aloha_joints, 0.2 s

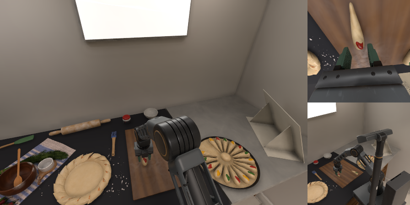R joints -20 40 96 0 44 14, 518 168 64, -1 0 -100, 10 -99 0, 44. Torso joints 590. Base. Camera 29 159 739, 84 -8 -54, -9 -100 0
[-0.351, 0.704, 1.672, 0.002, 0.772, 0.245, 0.47, 0.590, 0.000, 0.000, 0.000]

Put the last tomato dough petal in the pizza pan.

[-0.350, 0.737, 1.674, 0.002, 0.739, 0.245, 0.47, 0.590, 0.000, 0.000, 0.000]
